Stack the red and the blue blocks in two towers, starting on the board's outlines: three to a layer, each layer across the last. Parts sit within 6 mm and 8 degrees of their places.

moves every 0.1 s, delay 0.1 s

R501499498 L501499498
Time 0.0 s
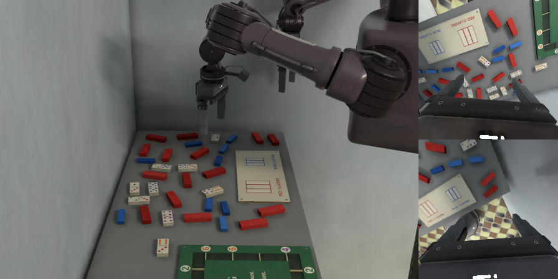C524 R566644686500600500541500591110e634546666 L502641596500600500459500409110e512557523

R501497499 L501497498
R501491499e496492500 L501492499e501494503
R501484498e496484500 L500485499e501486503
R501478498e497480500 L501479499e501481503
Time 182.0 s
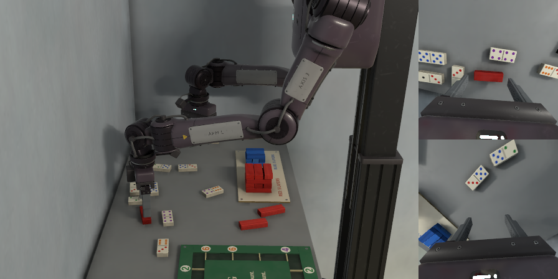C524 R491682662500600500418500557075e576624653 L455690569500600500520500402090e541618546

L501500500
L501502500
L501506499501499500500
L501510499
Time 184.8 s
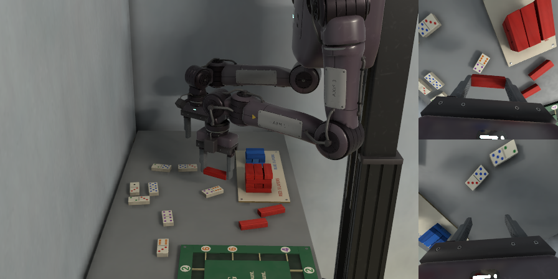C524 R491682662500600500418500557075e575624653 L511678596499600500590500456074e576623533

L552498526501476499500
L545500522501479500500
L536501517500483500500e495500495
L523500511500489500500
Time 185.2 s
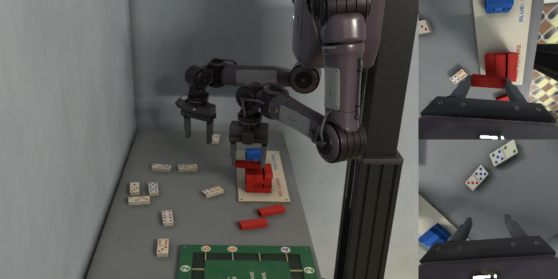C524 R491682662500600500418500557075e575624653 L530677605500600500599500486074e573622529

L511500506500495500500
L505500502
hold
hold
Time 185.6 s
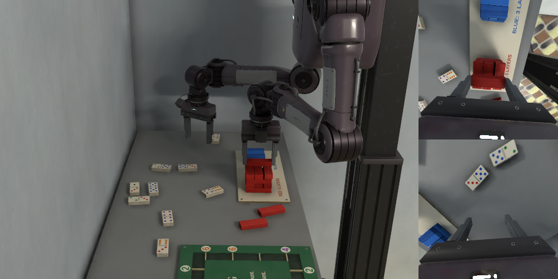C524 R491682662500600500418500557075e575624653 L537678609500600500600500497074e572622528

hold
L500502500
L500505500
L501507500
L501507500
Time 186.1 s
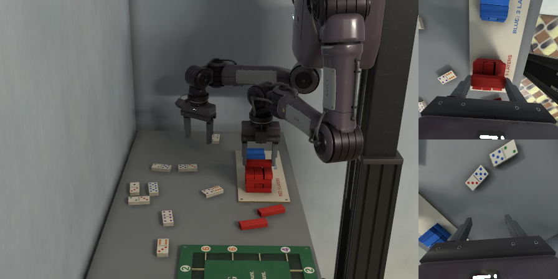C524 R491682662500600500418500557075e575624653 L536679609500600500600500497074e573622528

L501504500501499500500
L500502500501499500516
L500501499500500500500
L501500499
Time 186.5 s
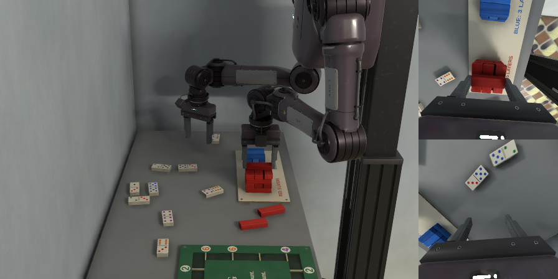C524 R491682662500600500418500557075e575624653 L536681609500600500600500497074e574623529

hold
hold
hold
L501499499
L501496499
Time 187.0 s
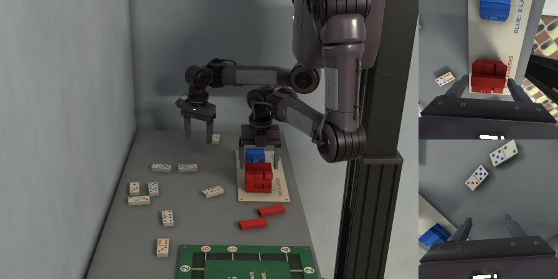C524 R491682662500600500418500557075e575624653 L536681609500600500600500497090e574623529

L501492499
L502487495500499500500
L503483489500497500500
L505487477500493500500
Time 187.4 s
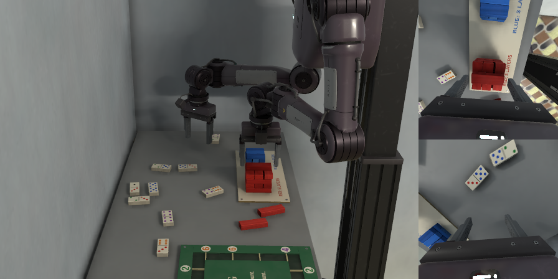C524 R491682662500600500418500557075e575624653 L537677607500600500600500498090e572622526

L507494466500489500500
L509498457500487500500
L510501453500486500500
L510511455500486500500
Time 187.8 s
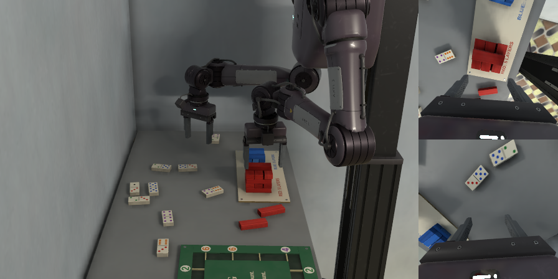C524 R491682662500600500418500557075e575624653 L539674591500600500599500516090e581616512

L508522459500488500500
L506533469500491501500
L505538480499493501500
L504527490
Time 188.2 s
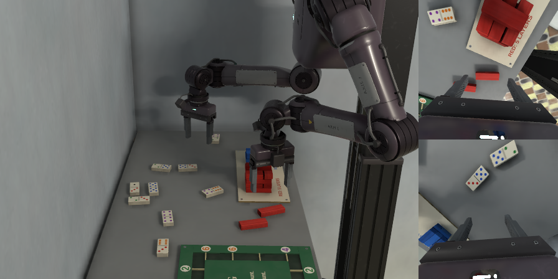C524 R491682662500600500418500557075e575624653 L542683576500600501595500531090e601611514

L501512496
hold
L501500500500500500500
hold
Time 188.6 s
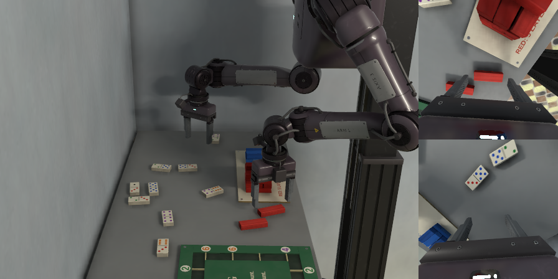C524 R491682662500600500418500557075e575624653 L543691573500600500594500534090e608610521

hold
hold
hold
L500503500
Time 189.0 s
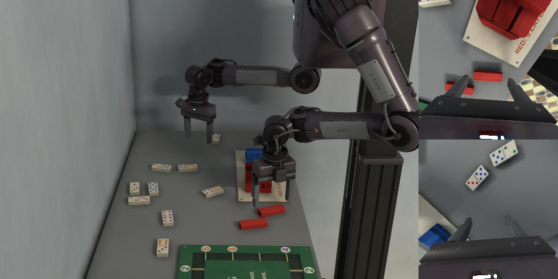C524 R491682662500600500418500557075e575624653 L543690573500600500594500534090e608610521

L501507499500499500500
L502510500
L501512500e504500508
L501511500e503500507
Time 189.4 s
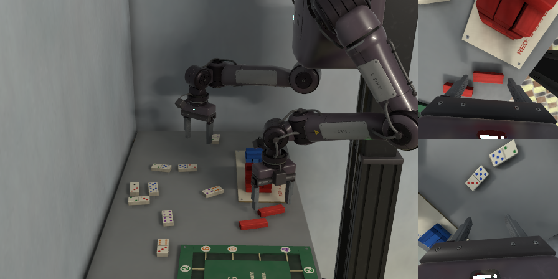C524 R491682662500600500418500557075e575624653 L543693573500600500594500535090e609610523

L501508499500500500483e502500506
L501505499e502500504
L501502500e501500502
Le500500501
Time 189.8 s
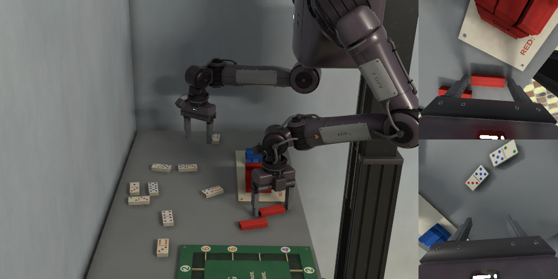C524 R491682662500600500418500557075e575624653 L543697573500600500594500534090e610610526

hold
L500500500
L500500500500500500490
L500500500500500500490
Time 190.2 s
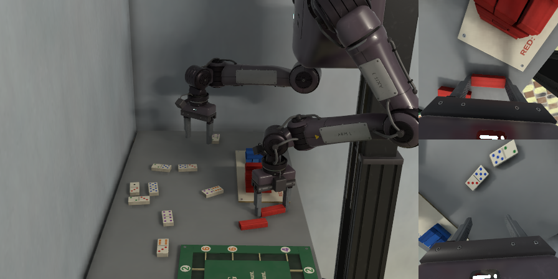C524 R491682662500600500418500557075e575624653 L543697573500600500594500534075e610610526

L501499500500500500490
L501494499
L500487500
L499474505500501500500
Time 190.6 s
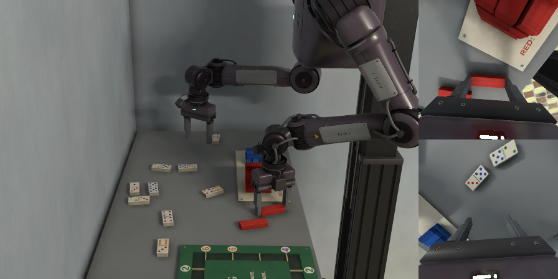C524 R491682662500600500418500557075e575624653 L543696573500600500594500534074e609610524

L498464510500504500500
L496465521500509500500
L493470531500512500500
L491476537500515500500
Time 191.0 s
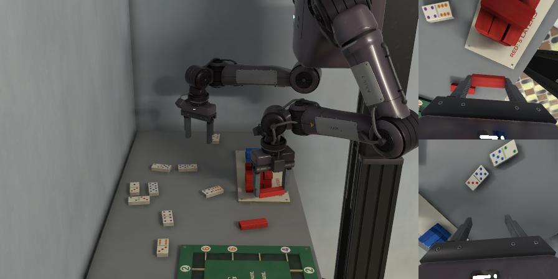C524 R491682662500600500418500557075e575624653 L542683579500600500596500528074e596613514

L491482542500517499500
L492489539500515499500
L494496531500512500500
L497499520501508500500
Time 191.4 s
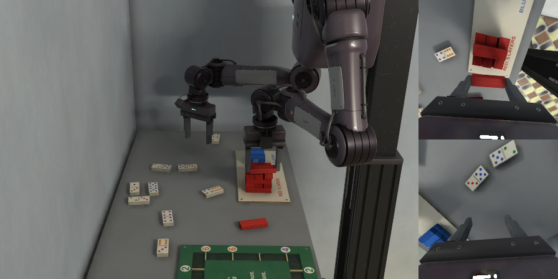C524 R491682662500600500418500557075e575624653 L537675597500600499600500503074e573620520

L499499509501504500500
L500499502
L500500500
hold
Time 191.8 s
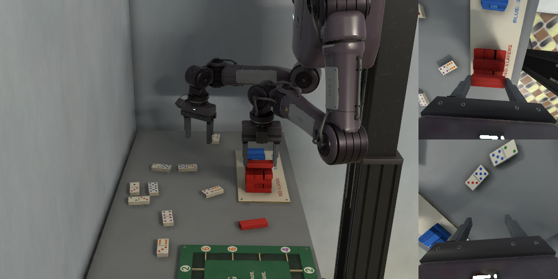C524 R491682662500600500418500557075e575624653 L536675601500600500600500497074e573621522

hold
L501503499
L501506499
L501508500
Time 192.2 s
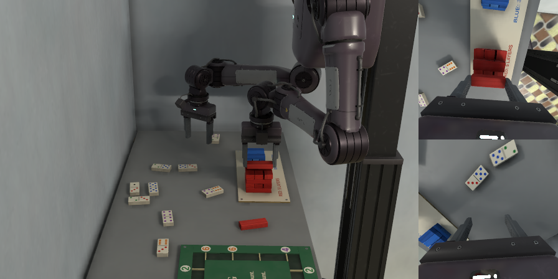C524 R491682662500600500418500557075e575624653 L536677601500600500600500497074e574621523

L501510501
L501509501
L500507502
L501504501
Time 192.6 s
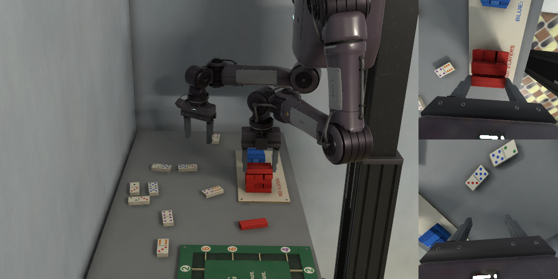C524 R491682662500600500418500557075e575624653 L536680602500600500600500497074e576621524

L501502500500500501516
hold
L501500500500500500500
hold
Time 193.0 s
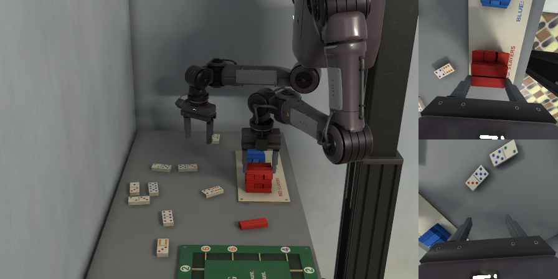C524 R491682662500600500418500557075e575624653 L536681602500600500600500497074e576621525

hold
hold
hold
L501496499
L500491498
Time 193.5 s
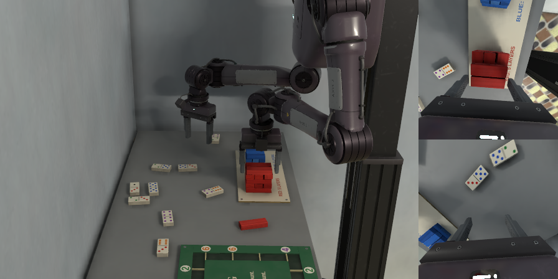C524 R491682662500600500418500557075e575624653 L536681602500600500600500497090e576621525

L499486493500499500500
L499483486500498500500
L497487471500496500500e512493479
L495494456500493500500
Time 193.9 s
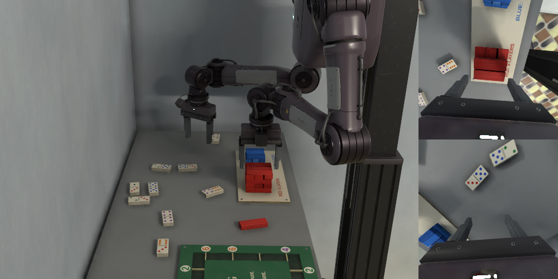C524 R491682662500600500418500557075e575624653 L536676599500600500600500499090e574620521

L493498446500491500500
L492501441500491500500
L491511442500491500500
L491522447500492501500
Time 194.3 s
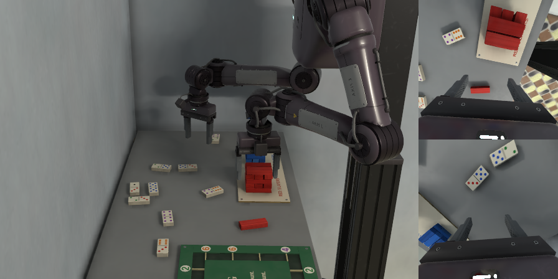C524 R491682662500600500418500557075e575624653 L532674577500600501599500511090e592614513

L494534458499494501500
L498540472498496500500
L500528486499497500500
L500511496
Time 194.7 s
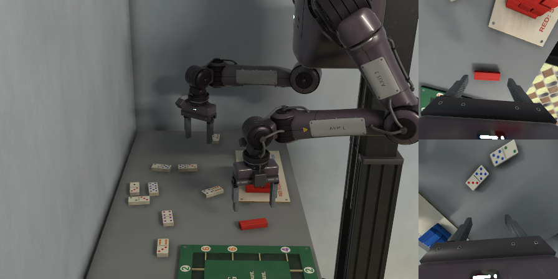C524 R491682662500600500418500557075e575624653 L529689557500600500598500521090e612611539

L501503499
L501501500
hold
hold
